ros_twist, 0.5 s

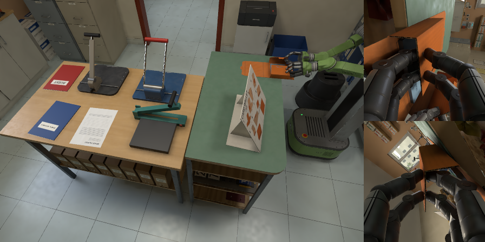R 494 -74 55, 99 15 -3, -12 64 -76, 0, tips 18 -7 146, 18 6 146, -18 6 147, -18 -6 147. L 492 55 39, 92 -8 -38, 38 -4 92, 0, tips 18 5 146, 18 -7 147, -18 -7 147, -18 5 145. Base. Camera 907 1388 1075, 18 -58 -79, -97 -22 -6

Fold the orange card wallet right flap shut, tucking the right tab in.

right_twist: {linear: {x: -0.001, y: 0.034, z: -0.005}, angular: {x: -0.60, y: 0.16, z: 0.10}}
right_gripper: {position: 0.000}
right_thumb: {thumb_x: 0.000, thumb_y: 0.000, thumb_z: 0.000}
right_index: {index_x: 0.000, index_y: 0.000, index_z: 0.000}
right_middle: {middle_x: 0.000, middle_y: 0.000, middle_z: 0.000}
right_ring: {ring_x: 0.000, ring_y: 0.000, ring_z: 0.000}
left_twist: {linear: {x: 0.000, y: 0.000, z: 0.000}, angular: {x: 0.00, y: 0.00, z: 0.00}}
left_gripper: {position: 0.000}
left_thumb: {thumb_x: 0.000, thumb_y: 0.000, thumb_z: 0.000}
left_index: {index_x: 0.000, index_y: 0.000, index_z: 0.000}
left_middle: {middle_x: 0.000, middle_y: 0.002, middle_z: -0.002}
left_ring: {ring_x: 0.000, ring_y: 0.000, ring_z: 0.002}
cmd_vel: {linear: {x: 0.000, y: 0.000}, angular: {z: 0.000}}
